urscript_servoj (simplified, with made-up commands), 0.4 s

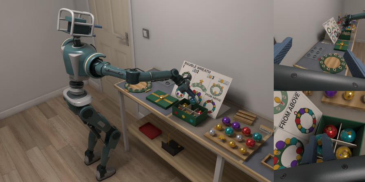R joints 103 78 -117 73 -124 54 69, 500 -703 978, 38 -58 -72, -84 -54 0, 12. L joints 15 45 44 132 -62 80 -30, 324 264 1253, 51 -86 -7, -83 -46 -32, 110. Torso joints 407. Base. Camera -605 -1640 1915, 48 70 -53, 80 -59 -6
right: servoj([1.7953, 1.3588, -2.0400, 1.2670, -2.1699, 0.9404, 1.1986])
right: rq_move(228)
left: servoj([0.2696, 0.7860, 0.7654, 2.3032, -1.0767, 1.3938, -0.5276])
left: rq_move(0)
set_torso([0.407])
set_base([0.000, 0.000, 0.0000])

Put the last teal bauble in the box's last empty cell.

right: servoj([1.7030, 1.3344, -2.0588, 1.2450, -2.1967, 0.8593, 1.2852])
right: rq_move(234)
set_base([0.000, 0.000, -0.0002])
